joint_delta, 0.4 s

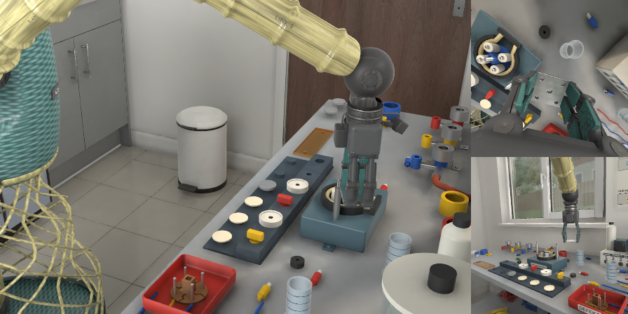R joints 132 21 4 71 -20 -61 -2, 892 -445 167, 1 0 -100, -1 -100 0, 54. Torso joints 553. Camera 680 -1482 747, -1 90 -45, 100 2 1

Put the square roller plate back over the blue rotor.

R503432510506544499649492
